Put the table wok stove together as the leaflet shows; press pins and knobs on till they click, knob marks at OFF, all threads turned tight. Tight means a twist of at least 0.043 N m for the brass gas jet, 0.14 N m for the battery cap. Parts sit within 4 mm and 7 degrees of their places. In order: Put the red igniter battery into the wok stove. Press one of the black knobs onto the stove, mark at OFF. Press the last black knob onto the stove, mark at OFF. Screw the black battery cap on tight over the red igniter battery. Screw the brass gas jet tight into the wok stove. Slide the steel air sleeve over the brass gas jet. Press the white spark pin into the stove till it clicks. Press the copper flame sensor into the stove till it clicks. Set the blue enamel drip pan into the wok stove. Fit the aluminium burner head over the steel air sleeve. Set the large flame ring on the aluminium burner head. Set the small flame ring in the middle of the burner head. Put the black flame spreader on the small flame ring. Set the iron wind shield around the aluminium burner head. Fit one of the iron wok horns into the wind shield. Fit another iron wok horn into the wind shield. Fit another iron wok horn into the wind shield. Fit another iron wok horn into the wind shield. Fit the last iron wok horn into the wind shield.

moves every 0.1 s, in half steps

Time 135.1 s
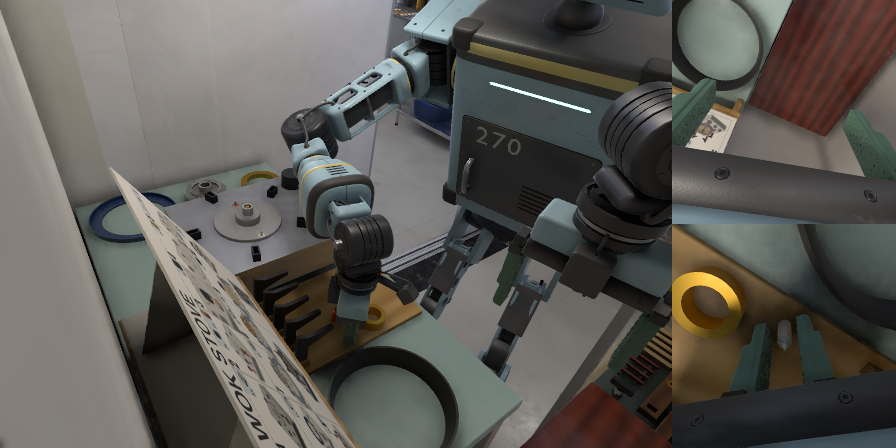C536 R519654374501600500484500401023e495594447 L565586325500600501575501434110e642541323

hold
R500500500500500498477
hold
hold
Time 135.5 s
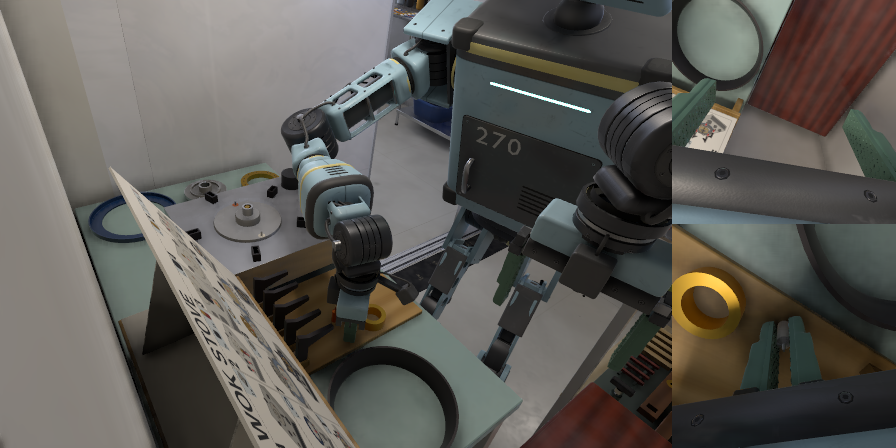C536 R519654374502600500484501401011e495594447 L565586325500600501575501434110e642541323

hold
R500496500
R500482500
R498464502
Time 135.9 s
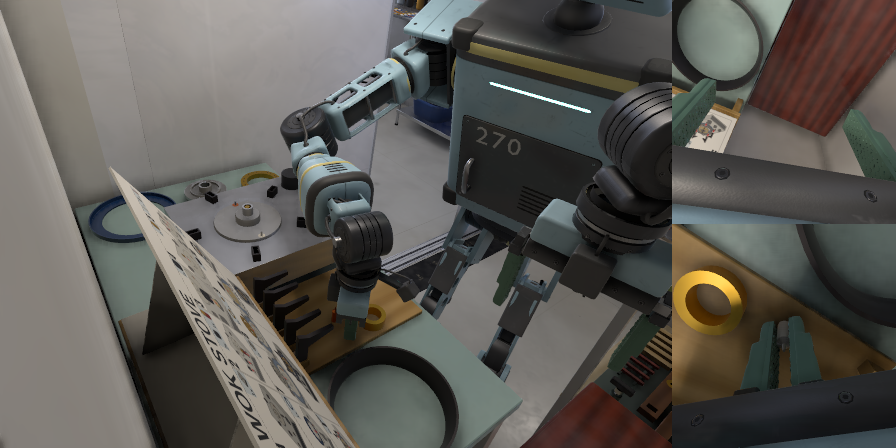C536 R519652374502600500484500401010e495593447 L565586325500600501575501434110e642541323

R487448514e480470510
R474438528
R450442552
R428454572
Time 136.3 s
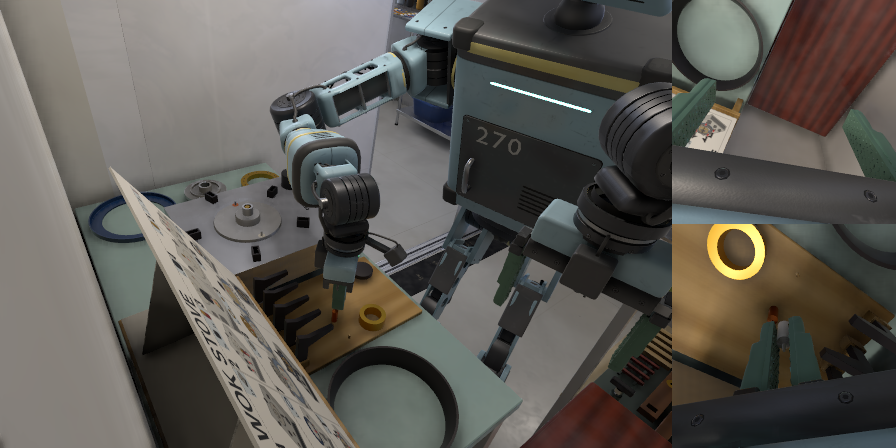C536 R511639383501600500484500401010e488587454 L565586325500600501575501434110e642541323

R418462580
R417466582e465470591
R417468582e471468592
R417468582e479468592
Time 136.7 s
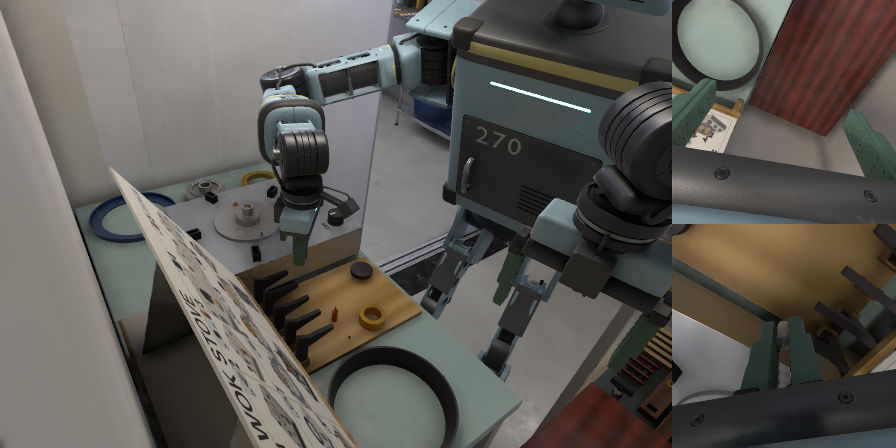C536 R493632400501600500484500401010e480581474 L565586325500600501575501434110e642541323

R419468585
R420468581
R432478571
R447488553
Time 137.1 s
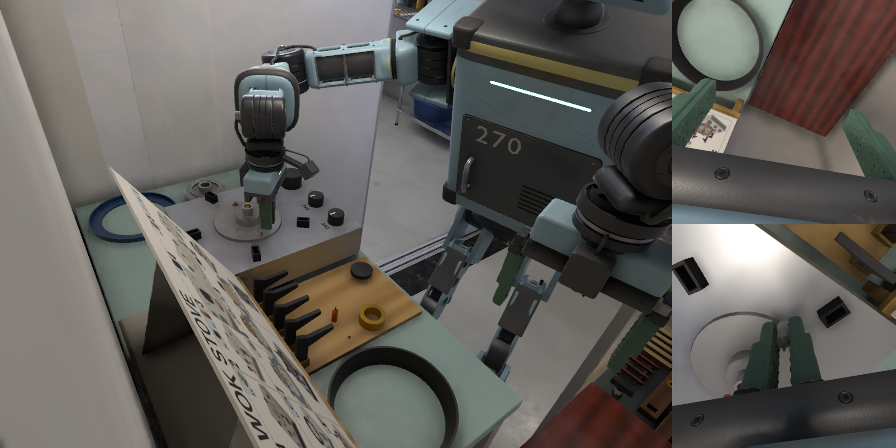C536 R477626417502600500484500401010e478575492 L565586325500600501575501434110e642541323

R470510529
R490526508
R498520500
R500506498500500502500
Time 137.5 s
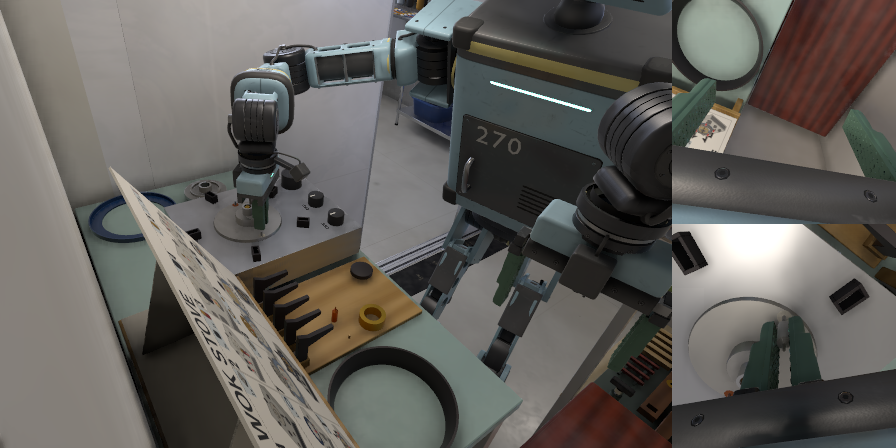C536 R474629419501600500484501401010e479576496 L565586325500600501575501434110e642541323

hold
hold
hold
R498504502
R498506502
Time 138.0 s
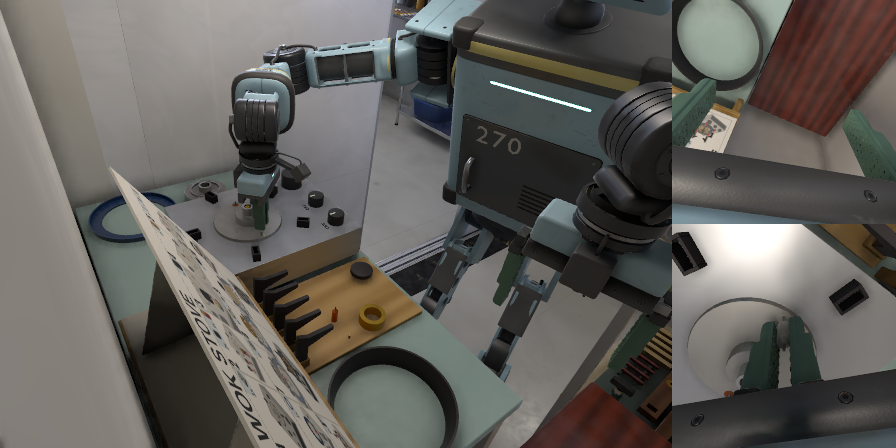C536 R474630419501600500484500401010e479576496 L565586325500600501575501434110e642541323

R500508502
R500510500
R500512500
R500512500
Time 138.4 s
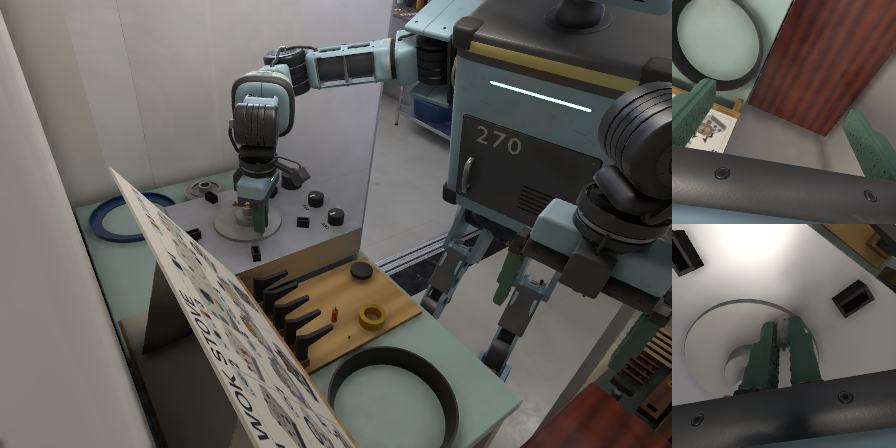C536 R474632419501600500484500401010e479577496 L565586325500600501575501434110e642541323

R500512502
R500514502
R500516502
R500518502
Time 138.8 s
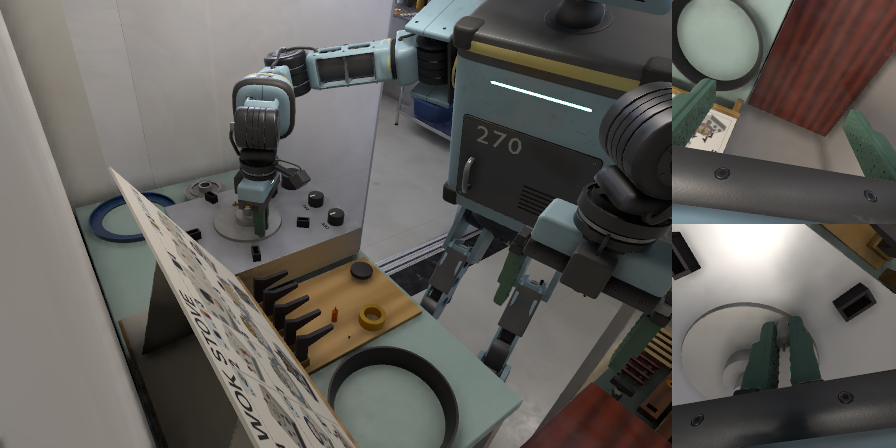C536 R474633419501600500484500401010e479577496 L566586325500600501575501434110e642541323

R500522502
R500524502
R498500500500500500500 L498500500
R498500502
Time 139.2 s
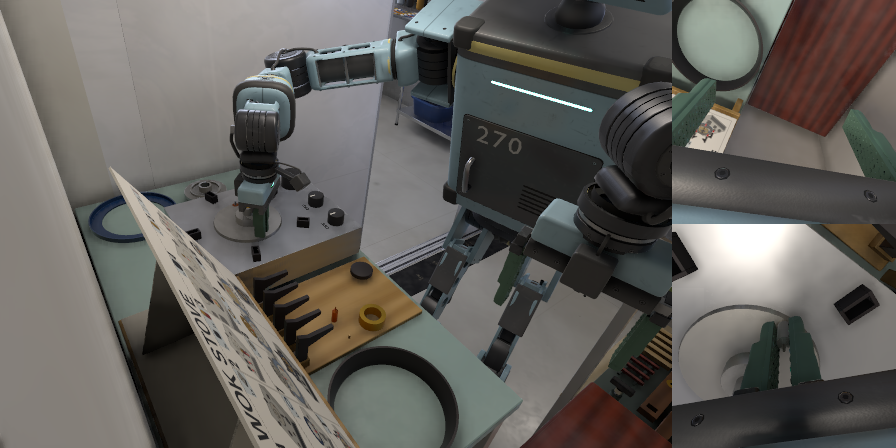C536 R474634419501600500484500401010e479578496 L566586325500600501575501434110e642541323

hold
hold
hold
hold
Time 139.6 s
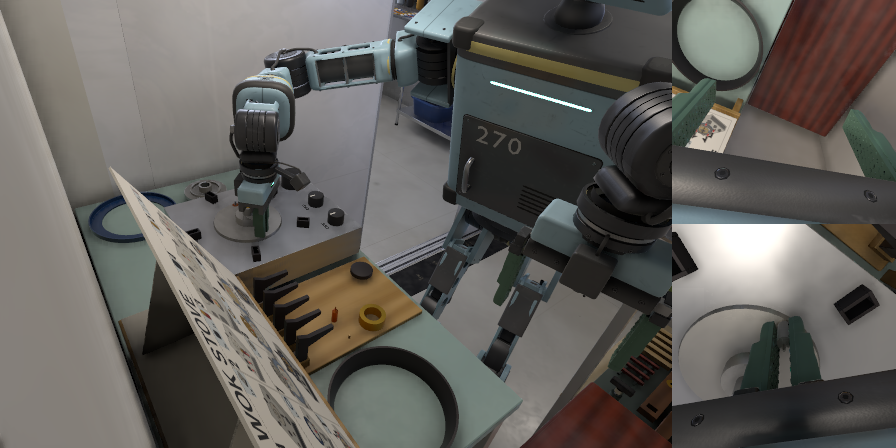C536 R474634419501600500484500401010e479578496 L565586325500600501575501434110e642541323

R500500502502502500500
hold
hold
hold
R500500502500500500513
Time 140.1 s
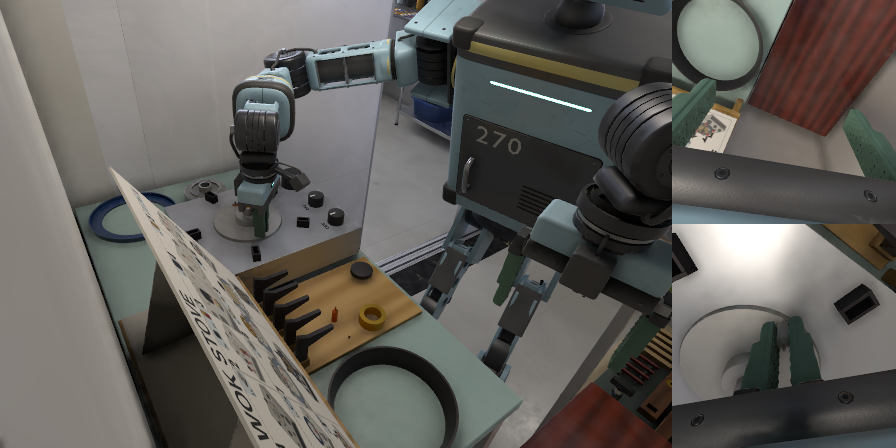C536 R474634419501600500484500401010e479578496 L565586325500600501575501434110e642541323

hold
hold
R500500500
R500486500
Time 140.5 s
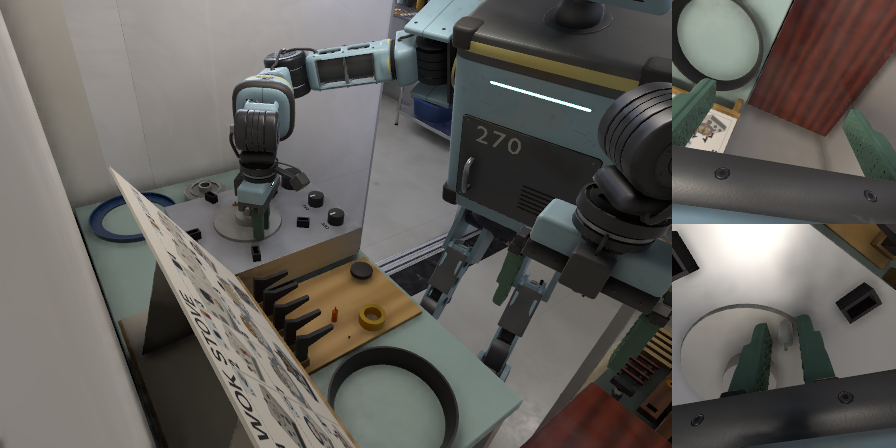C536 R474634419501600500484500401023e479578496 L565586325500600501575501434110e642541323

R500460500
R510446492
R525450476
R547474456
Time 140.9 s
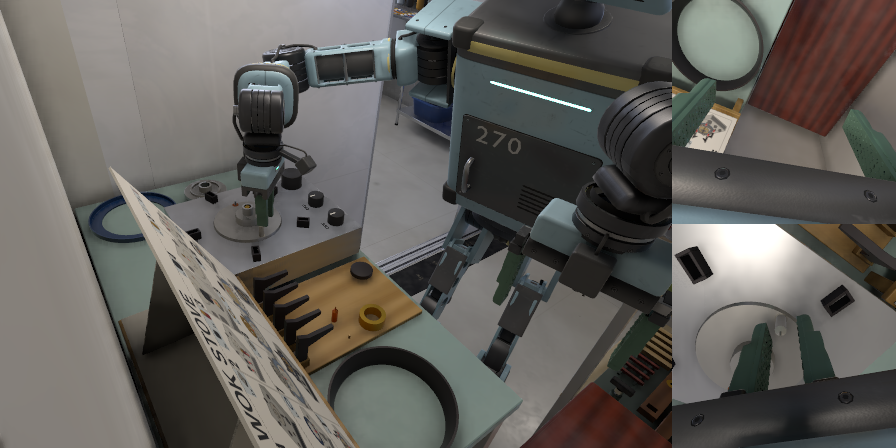C536 R478624416501600500483500401023e478575494 L565586325500600501575501434110e642541323

R571508434502498500500
R584532422e506526416
R586542421e512528413
R584542422e521530412
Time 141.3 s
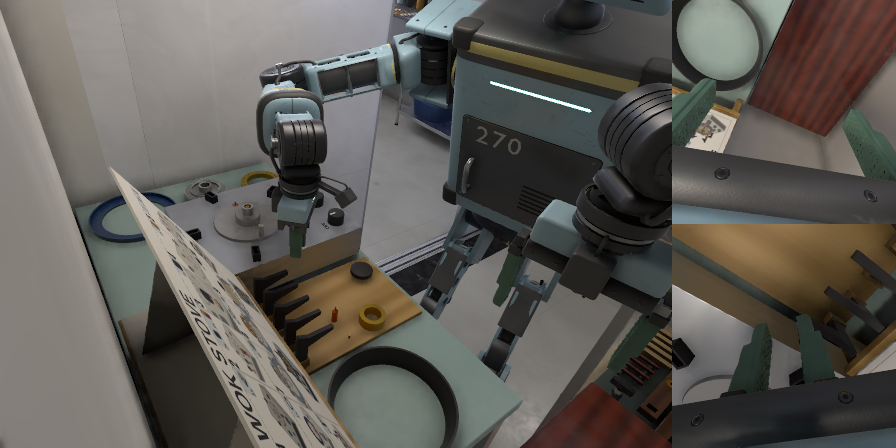C536 R496631399500600501484501401023e480580477 L565586325500600501575501434110e642541323

R584542422e527532411
R576540429e529528420
R564538441
R542534461
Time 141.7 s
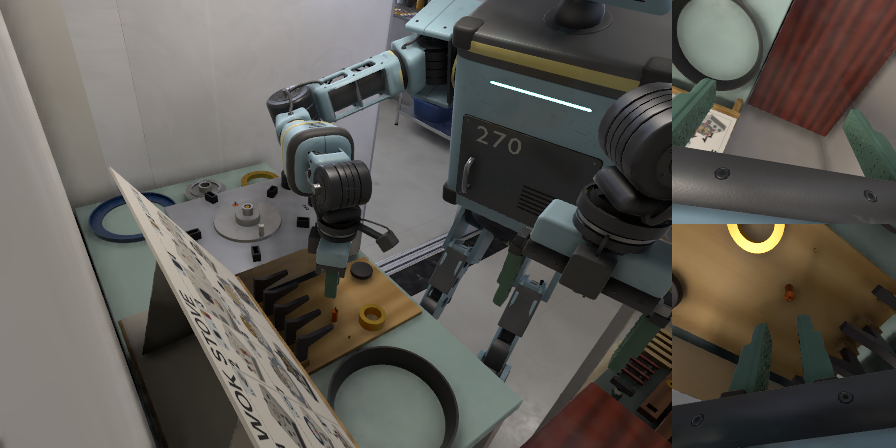C536 R511639385500600501484501401023e486587459 L565586325500600501575501434110e642541323

R519536485
R502528498
hold
R500502500
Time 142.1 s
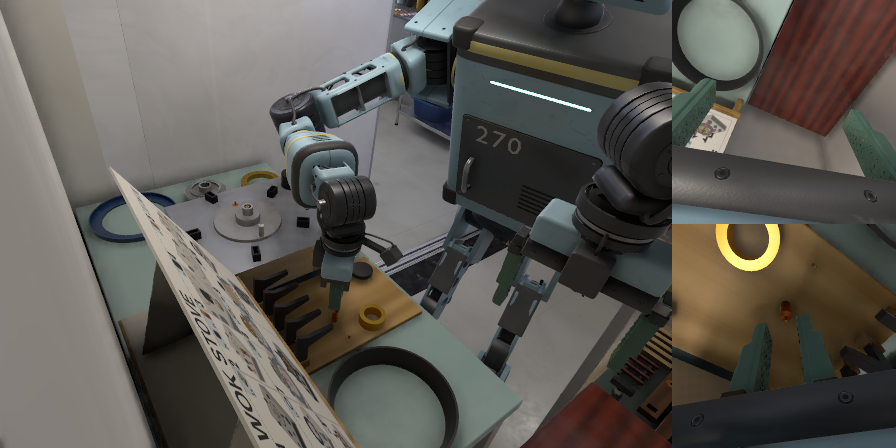C536 R512644384500600501484501401023e488590457 L565586325500600501575501434110e642541323

hold
hold
R500508500
R500518498500498498500
R500532498
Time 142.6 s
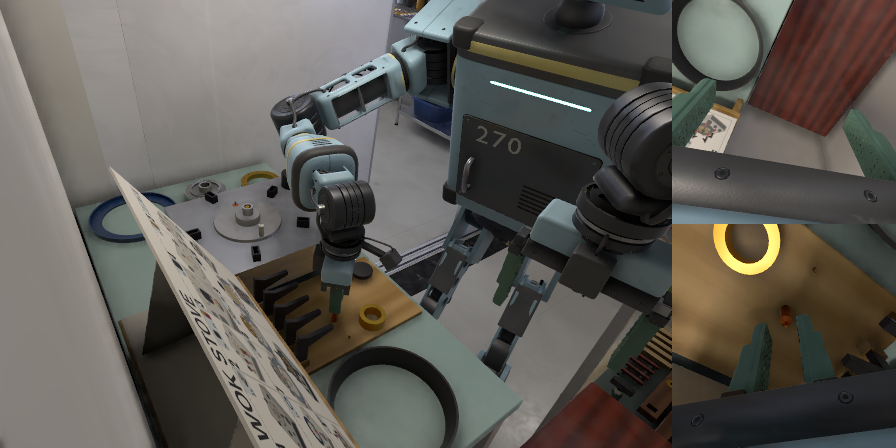C536 R512647384501600501485501401023e489590457 L565586325500600501575501434110e642541323

R500540498498500500500
R500540500
R500532500
R500518500
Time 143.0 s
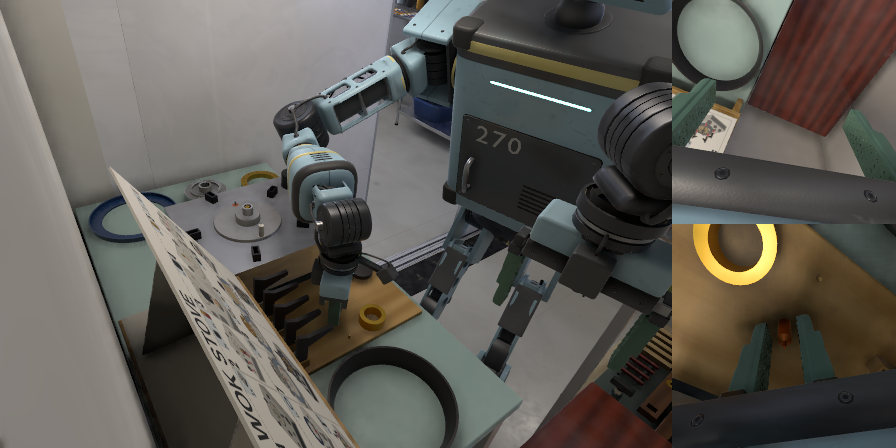C536 R513654384501600500485500401023e490594458 L565586325500600501575501434110e642541323

hold
hold
hold
R500500500500500500477
hold
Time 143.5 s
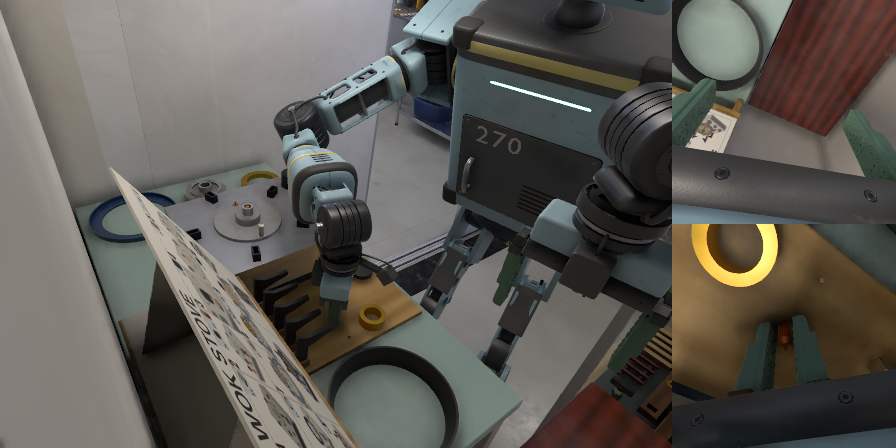C536 R513655384501600500485500401011e490595458 L565586325500600501575501434110e642541323

hold
hold
R500490500
R500474500
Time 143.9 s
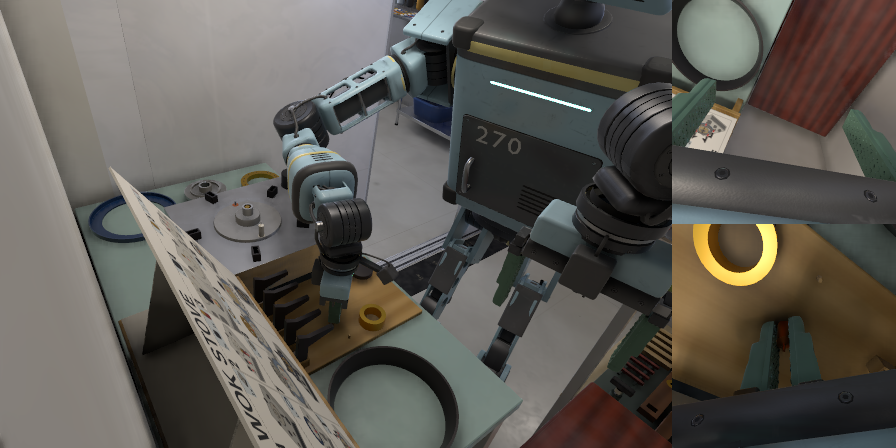C536 R513653384501600500485500401010e490594458 L565586325500600501575501434110e642541323

R495454507e485474503
R482438519
R462432540
R441440566
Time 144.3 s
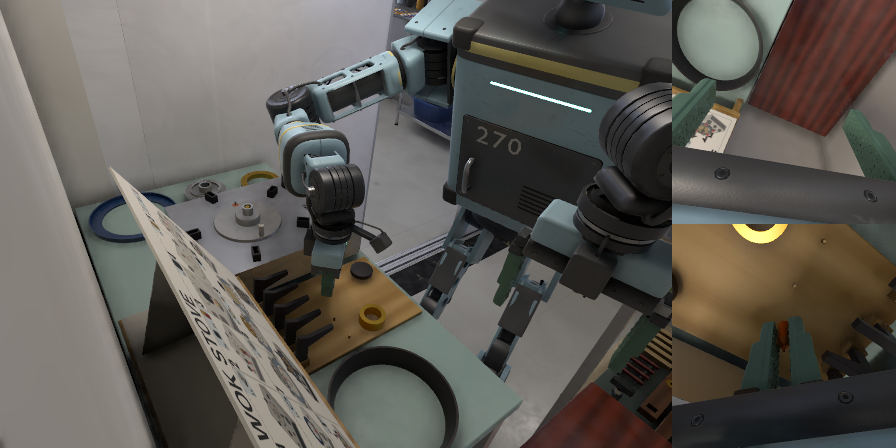C536 R507640390501600500485500401010e485588462 L565586325500600501575501434110e642541323

R426450582
R421454587
R421456587e480460594
R421458587e487458591
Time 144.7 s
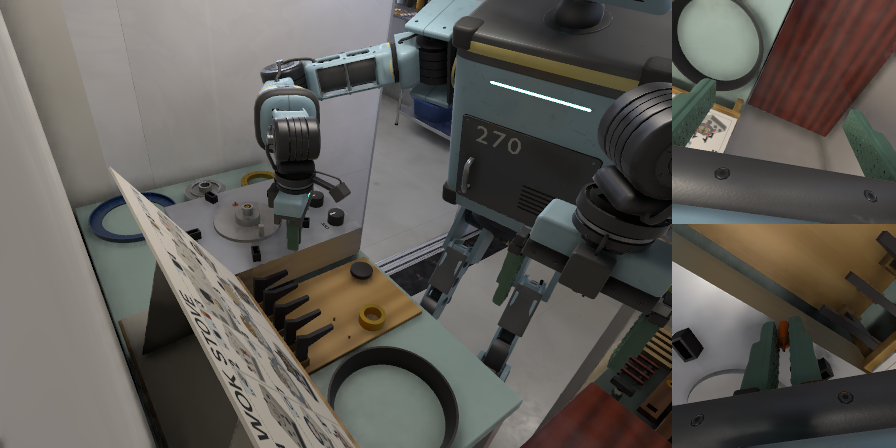C536 R489630409501600500485500401010e479581483 L565586325500600501575501434110e642541323

R421458585502502500500e494460588
R423460587
R421456587
R421458587
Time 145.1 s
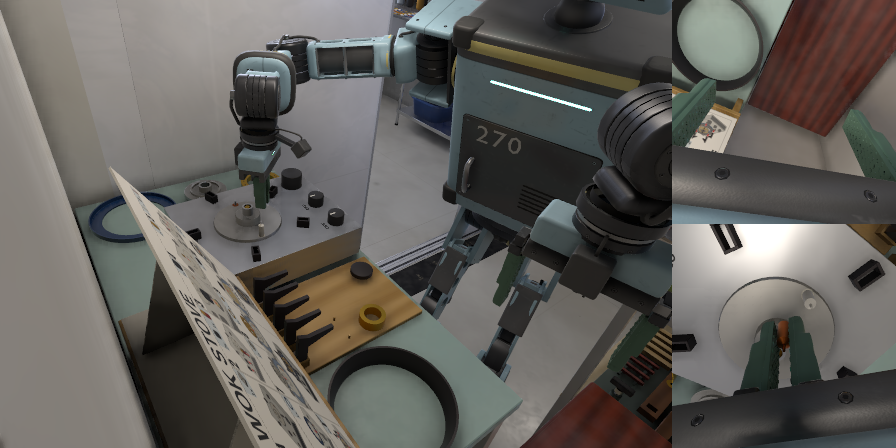C536 R472620428501600500484500401010e479572502 L565586325500600501575501434110e642541323

R421466585
R421482587
R436512569
R467550536
